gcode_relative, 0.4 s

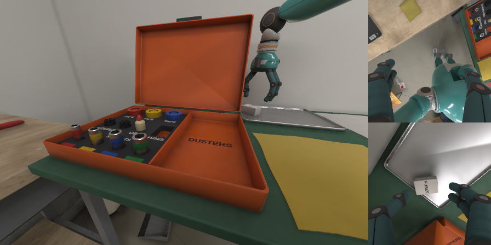R 338 -607 983, -1 -1 -100, -97 24 1, 73, tips 0 -46 145, 12 45 147, -12 45 147. L 290 234 1353, 0 0 -100, 0 -100 0, 126, tips 0 75 145, 12 -74 147, -12 -74 147. Base. Head -43 23. Camera 176 -63 1072, 67 -63 -39, -68 -73 0

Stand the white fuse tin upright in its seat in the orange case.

T1 G91 G1 X4.8 Y0.1 Z-1.4 A-0.1 B0.0 C0.6 S73.9
